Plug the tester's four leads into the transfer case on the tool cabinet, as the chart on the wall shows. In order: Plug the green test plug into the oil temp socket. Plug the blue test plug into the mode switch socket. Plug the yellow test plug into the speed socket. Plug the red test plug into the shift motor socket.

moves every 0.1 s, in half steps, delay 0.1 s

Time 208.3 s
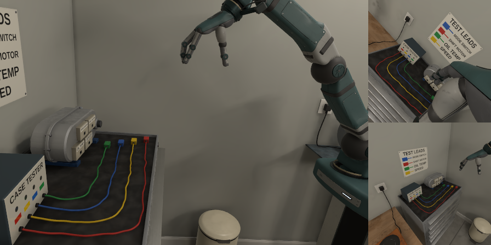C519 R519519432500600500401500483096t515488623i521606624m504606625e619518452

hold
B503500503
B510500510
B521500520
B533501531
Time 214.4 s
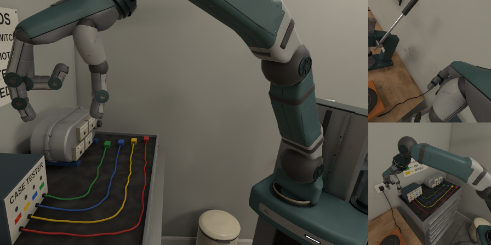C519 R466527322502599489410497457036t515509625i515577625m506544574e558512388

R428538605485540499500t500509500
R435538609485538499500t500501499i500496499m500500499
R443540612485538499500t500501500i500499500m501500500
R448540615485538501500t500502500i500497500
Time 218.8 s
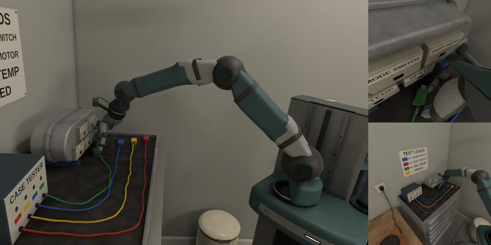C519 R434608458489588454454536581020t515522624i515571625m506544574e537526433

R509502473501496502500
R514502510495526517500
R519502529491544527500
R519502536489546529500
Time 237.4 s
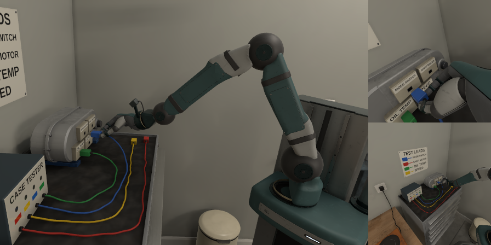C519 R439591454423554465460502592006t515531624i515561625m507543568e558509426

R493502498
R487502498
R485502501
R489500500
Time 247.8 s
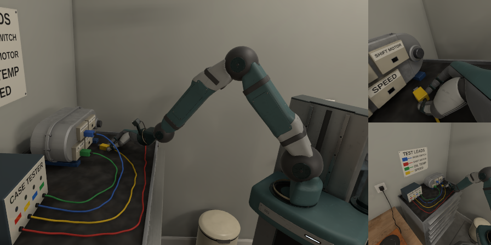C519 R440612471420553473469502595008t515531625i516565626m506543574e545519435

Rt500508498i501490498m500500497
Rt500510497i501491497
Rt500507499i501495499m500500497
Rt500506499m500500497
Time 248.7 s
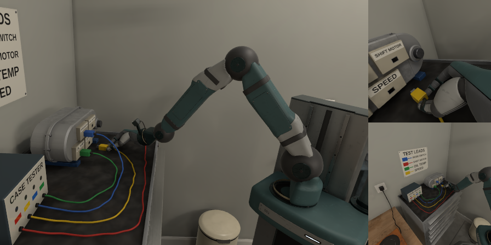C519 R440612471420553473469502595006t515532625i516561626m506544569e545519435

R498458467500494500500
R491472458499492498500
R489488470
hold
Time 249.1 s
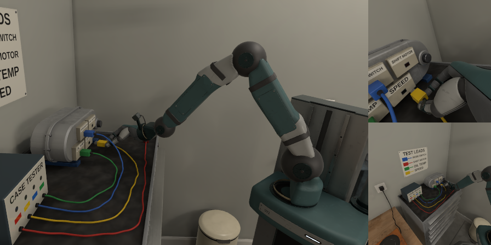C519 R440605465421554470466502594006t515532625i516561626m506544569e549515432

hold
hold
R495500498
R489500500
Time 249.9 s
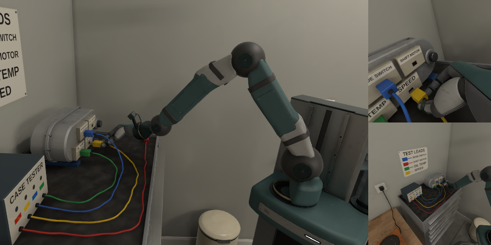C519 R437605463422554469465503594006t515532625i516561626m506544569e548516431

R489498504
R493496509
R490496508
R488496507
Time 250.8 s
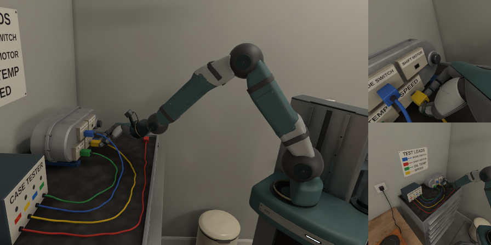C519 R434603464422554469465503593007t511530625i516559625m507544567e547517432

R491498510502502510500
R486496514503504520500
R485496518503504525500
R482494521503504526500
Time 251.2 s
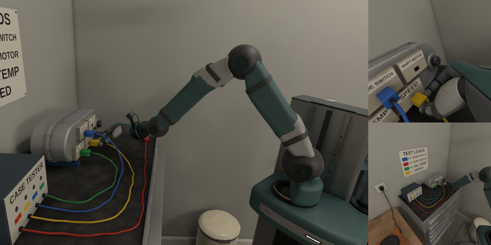C519 R433603465418548470466500594007t509529625i516557625m507545565e546518432

R477494523504504524500m500500499
R473494527503504520500
R475496524t509511499i499505501m500499505
R478500521501502508500t513513500i499505502
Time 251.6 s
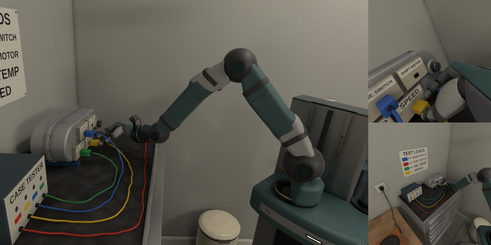C519 R432601467412538472468494594013t502521625i517554624m507545564e543521434

Rt515516499
Rt515523498m500500502
Rt517526497m500500502
R487498517501502502500t518529496m500500502
R493502509499500496500t520531495m500500502
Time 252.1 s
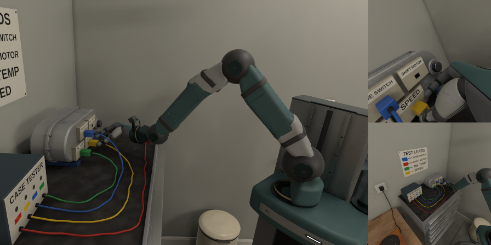C519 R431601467411537472468493594019t503518625i516559626m507544570e542521434

R500506500498500490500t520530495m500500502
R504508492497498486500t521532493m500500502
R505506492497498486500t521530491m500500502
R507502495498498490500t518527490
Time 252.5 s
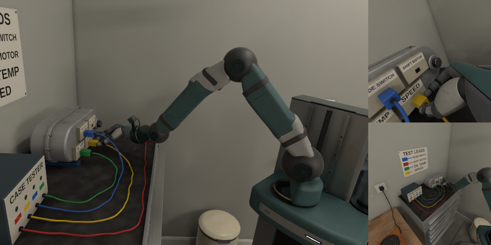C519 R433603464415543471466497594006t511531625i516560626m507543573e544520433

R504500501t515518491i500502499
R501500502t510509493i500504498
Rt507505494
Rt504502496i500502498
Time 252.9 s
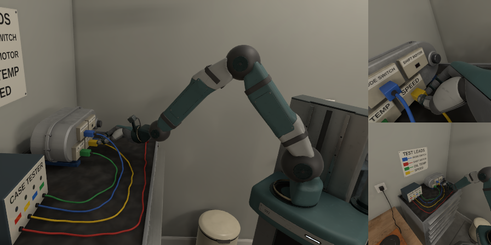C519 R434604463417547470465499594000t524541622i515566626m507544574e545518432

Rt501500498
Rt499498500i500500501
Rt497496502
Rt496494503i500499501
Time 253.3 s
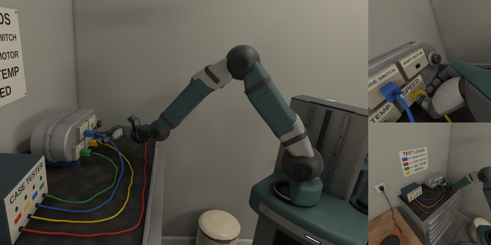C519 R434604463417547470465499594003t526538620i515568624m507544574e545518432

Rt492492503
Rt492492503
Rt493493502
hold
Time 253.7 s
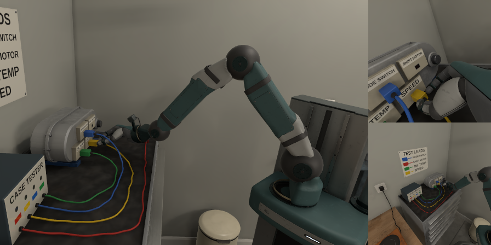C519 R434604463417547470465499594010t519530623i515568626m507544574e545518432

hold
R518486504497502491500t500495500i500504500
R538472512491504482500t500496500
R564464530489510474500
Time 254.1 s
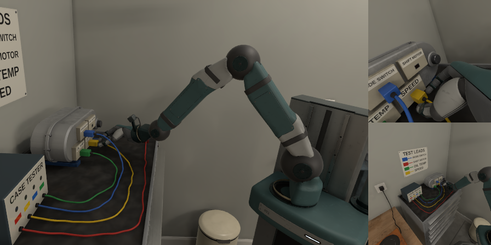C519 R435603464418548470465500594015t515526624i515568626m507544574e547517432

R578470544485514469500
R589488557483518472500
R596502565485520476500
R599510568485522478500
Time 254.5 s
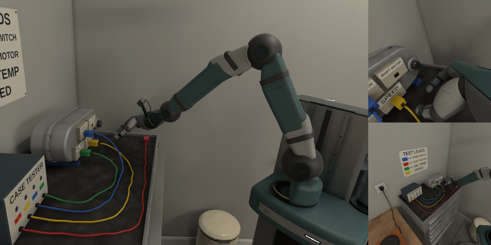C519 R450598472425560471476515596020t515523624i515571626m507544574e560509430

R598512571484524480500
R595512570485524482500
R590512565486524484500
R572508552489520487500
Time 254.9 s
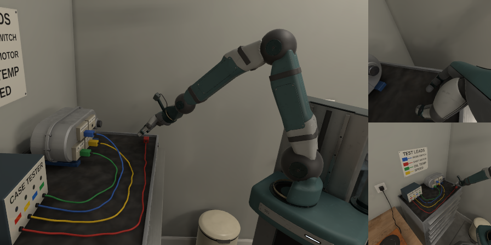C519 R470601485430567477494528596020t515523624i515571626m507544574e569505431

R552506538492514490500
R527504522495506493500
hold
hold
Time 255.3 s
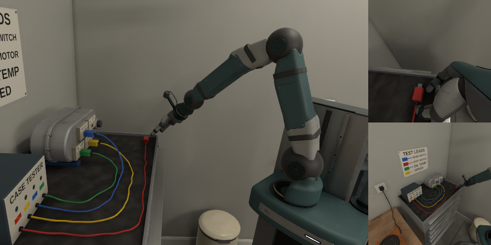C519 R481602493432570479506534594020t515523624i515572626m507544574e572504432

hold
R503500501
hold
R491504510494504496500
R475512526481510490500
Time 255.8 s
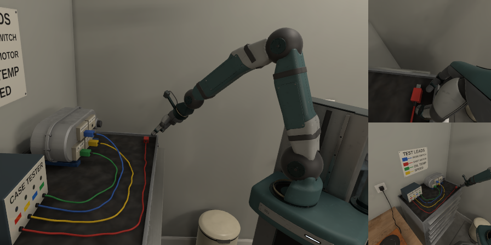C519 R481602494433571479506534594020t515523624i515572626m507544574e572504432

R466522529478512487500
R470530517486506490500
R468526499496496495500
R454514489502486495500
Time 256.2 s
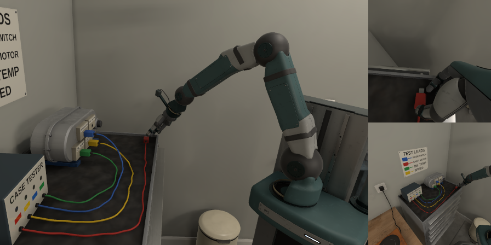C519 R476606498437573475515544589020t515523624i515572626m507544574e565508438

R438504486504480492500
R431500485504478492500
R432498476503476490500
R436498466505474490500
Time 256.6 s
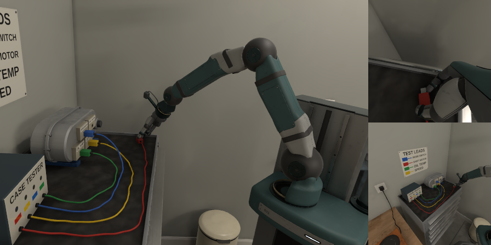C519 R465608495444576468506542591020t515523624i515572626m507544574e558513441

R442498457505472490500
R450500450505470490500
R454498444505470490500
R461498444505470492500
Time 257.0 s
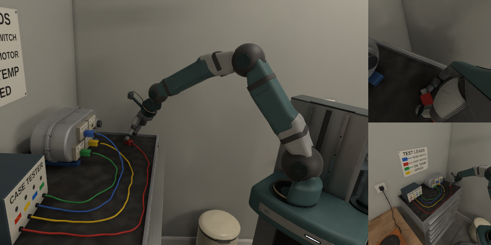C519 R454608487457581461491539591020t515523624i515572626m507544574e551517440

R476498468504484499500
R502502506503506509500
R521504522502522523500
R528504511502526533500
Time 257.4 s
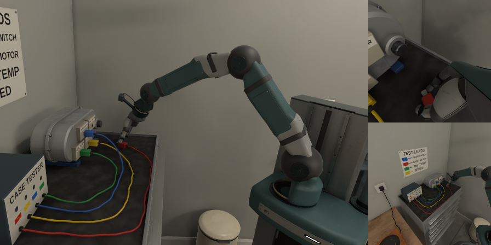C519 R449609481462583459482537591020t515523624i515572626m507544574e548518439

R526504495502524535500
R524504491502522533500
R518504496501516525500
R510502498501508515500
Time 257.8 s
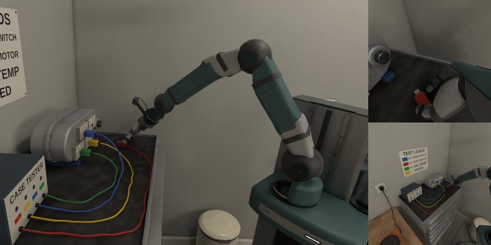C519 R453609482438571468489532594020t515523624i515572626m507544574e555513436

hold
hold
R500500500499500498500
hold
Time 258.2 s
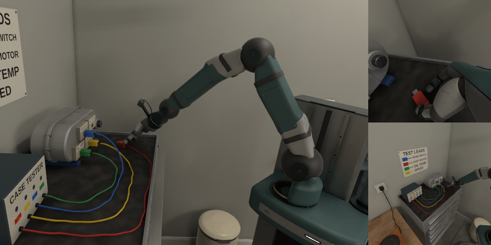C519 R454609482432567471490531594020t515523624i515572626m507544574e556512436

hold
R499506492503502514500
R498510484507502525500t500504500i500496500
R501512485516498526500t500505499i500495499m500500499
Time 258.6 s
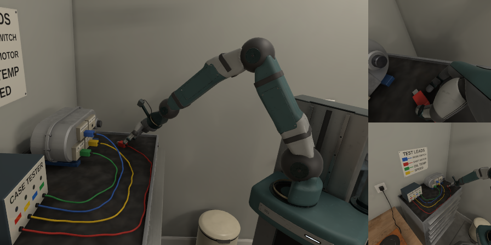C519 R454609482430566471490531595020t515523624i515572626m507544574e556512436

R502508493520492520500t500508499i500493499m500500497
R502508499523490517500t500507499i500494499
R500506500523492515500t500504499i500496499m500500497
R498508501522492513500t500503500i500497500m500500497
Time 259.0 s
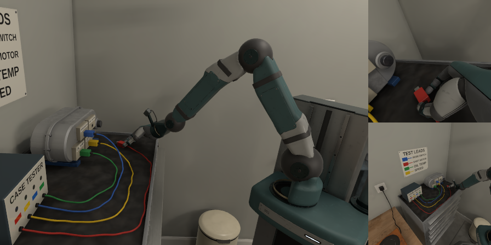C519 R454611480422557476483516597010t515529624i515565625m507544572e554513436

R498508501519494510500m500500497
R498506501511496507500m500500497
hold
hold
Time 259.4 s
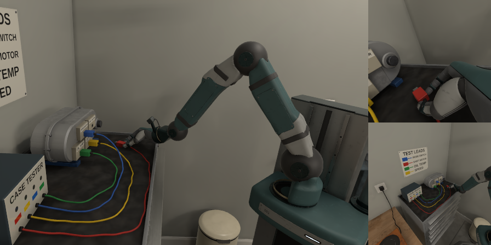C519 R454612480418554480478502597008t516530624i515563625m507544568e552515438

R500500500500500500500t499503499i500498499m500500501
Ri500497499
Ri500498499m499500500
Ri500498500
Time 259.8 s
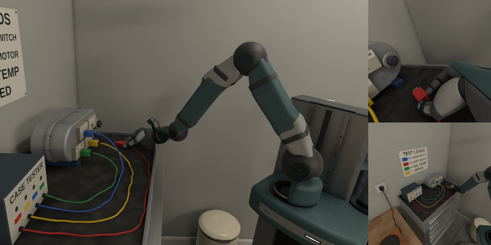C519 R454612480418554480478502597008t516531624i515563625m507544568e552515438

hold
hold
hold
hold
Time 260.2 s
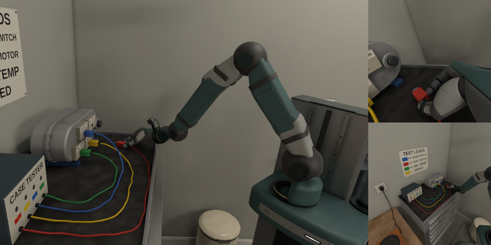C519 R454612480418554480478502597008t516531624i515563625m506544567e552515438

hold
Rt500503500
Ri501497499
hold
R498502501t500504499
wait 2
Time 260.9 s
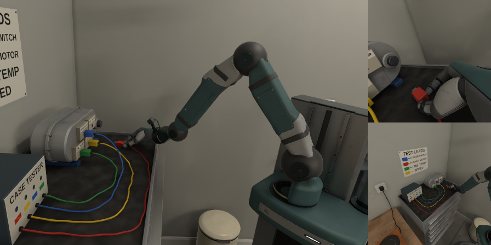C519 R454612480418554480478502597007t516531624i516563625m506544567e552515438

R502482499t499504499i500496499m500500499
R501464497t499503499i500497499
R502442495
R498434490499498498500
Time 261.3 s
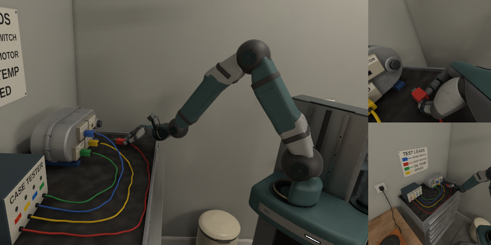C519 R454607480418554480478502597006t515532624i516562625m506544567e554514436

R482434485499496498500
R465444481500494500500
R449458476500492500500
R441470472502490499500
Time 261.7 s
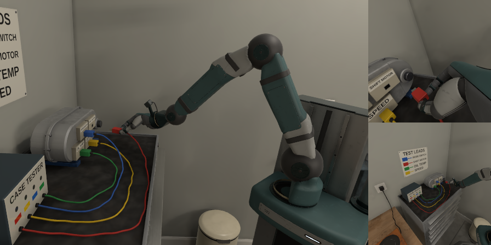C519 R450595477419554477475502597006t515532624i516562624m506544567e559509432

R446480475502492499500
R457486482500494500500
R477492489500496500500i500498500
hold
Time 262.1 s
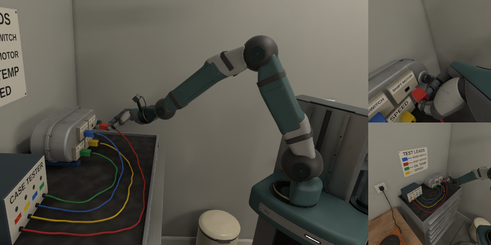C519 R440591472421555473469502595006t515532624i516562624m506544567e556511431

hold
Ri500497499
R497500499
R493500498
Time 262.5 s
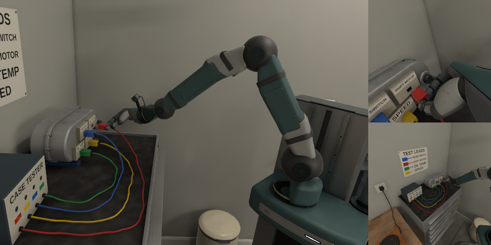C519 R439591472421555473469502595006t515532624i515563625m506544567e556511431

R489500498499500498500
R487500498
R489500500499500498500
R489500498
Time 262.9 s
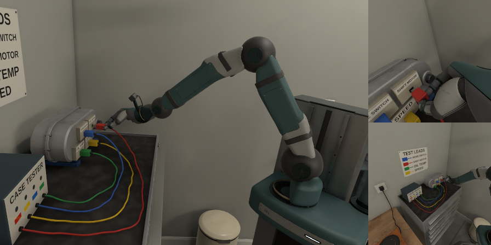C519 R437591472421555472469503595006t515532624i515562625m506544567e555512431

R489500498500500500500
R489498506
R494496517500502500500
R492496518
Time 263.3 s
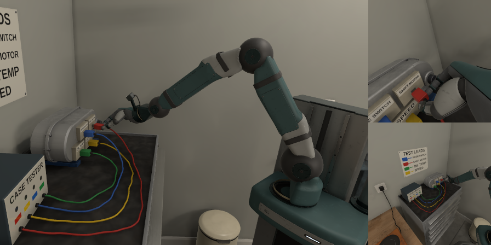C519 R435591472422556472468503595006t514531624i515562624m506544567e553513432

R489496510t502506499i500497499m500501500
R489496506i501496499m500501499
Rt503508499i501495499m500501498
R495500504t504509498m500501498
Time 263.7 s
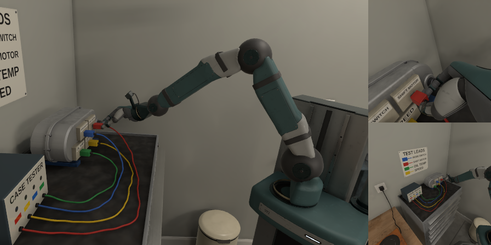C519 R434590474422556473469503595006t512531624i516560624m506544566e553513432

Rt504510498i501495499m500501498
hold
R495502504501500502500t504511498i500495499m500500499
R492500507502502510500
R488498513503504520500i501494498
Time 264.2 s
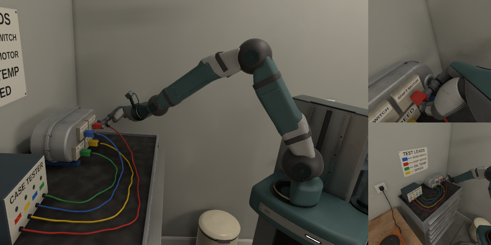C519 R434590474421555473469503595006t512531624i516559624m506545563e553513432

R485498516503504526500t506512497
R481496518503504526500
R476494522503504525500t507514497i500495499
R474496527501504521500i500496499
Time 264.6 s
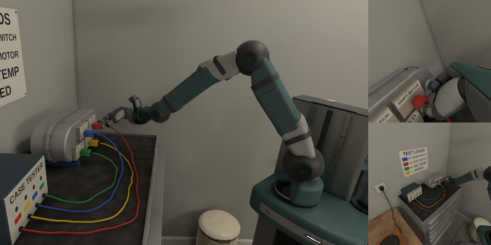C519 R433588475414544475471497596007t508529624i517556623m506545563e550515433

R477496525501504515500
R480498522
hold
hold
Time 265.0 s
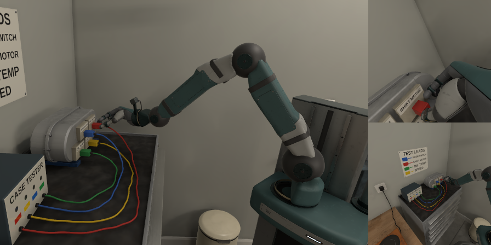C519 R431587476410537476472494596013t502521624i517553622m506545563e548517434

hold
R491506512499500498500
R499512503498500490500
R504514494499498485500
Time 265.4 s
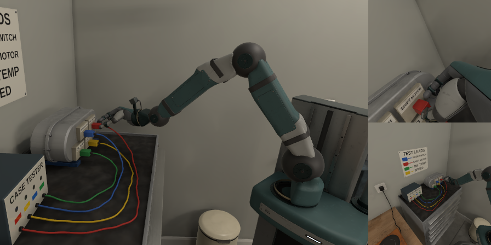C519 R432588475411539476472495596010t504524624i517553622m506545563e549516434

R506514494499498485500
R509514495498498488500
R509512495t507512497
R505510496499500496500t503506498i500497499m500500502
